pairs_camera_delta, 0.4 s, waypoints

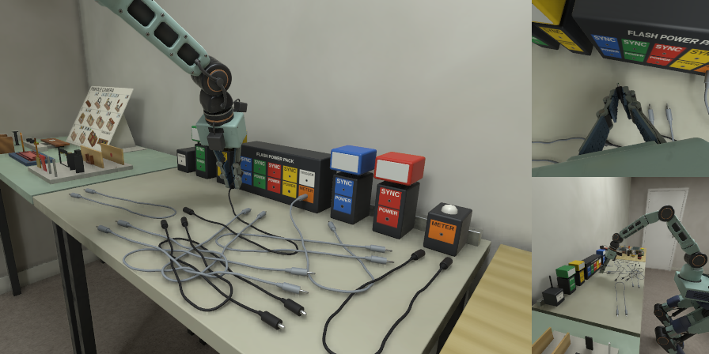R -84 7 880, 10 76 65, 96 9 -25, 13. Base. Camera 312, 2 -96 -27

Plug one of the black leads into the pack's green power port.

position x=+28 y=-3 z=+22 rotation rx=-0.7 ry=+21.6 rz=+6.2 grip=-13 | base forward=+0 left=+0 turn_left=+0.0
